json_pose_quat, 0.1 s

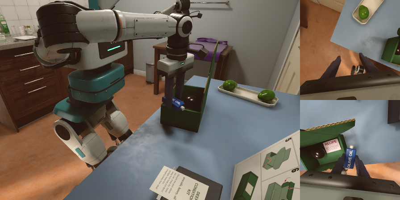R 474 -128 130, -1 7 -100, -41 -91 -6, 40. L 402 361 188, 15 8 -99, 41 -91 -1, 76. Base. Camera 611 -674 438, -34 81 -48, 92 39 1
{"right": {"position": [0.474, -0.128, 0.130], "rotation": [0.035, -0.977, 0.211, 0.012], "gripper": 0.040}, "left": {"position": [0.402, 0.361, 0.188], "rotation": [0.025, -0.974, -0.210, -0.082], "gripper": 0.076}, "base": [0.000, 0.000, 0.000]}

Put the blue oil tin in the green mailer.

{"right": {"position": [0.497, -0.073, 0.131], "rotation": [0.023, -0.996, 0.081, -0.012], "gripper": 0.037}, "left": {"rotation": [0.024, -0.974, -0.210, -0.082]}}
